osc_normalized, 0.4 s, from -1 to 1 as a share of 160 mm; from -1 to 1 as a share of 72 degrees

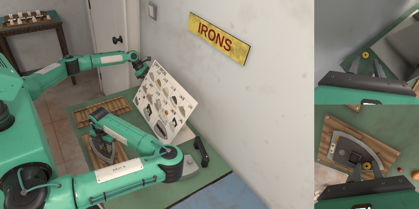R 365 37 48, 1 0 -100, 57 -82 0, 33. L 814 384 51, 37 -49 -79, -80 -61 0, 40. Base. Camera 201 -642 936, 41 62 -67, 85 -52 4

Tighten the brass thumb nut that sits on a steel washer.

[0.000, 0.000, 0.000, -0.004, 0.003, 0.359, 0.40, 0.000, 0.000, 0.000, 0.000, 0.000, 0.000, 0.27, 0.000, 0.000, 0.000]
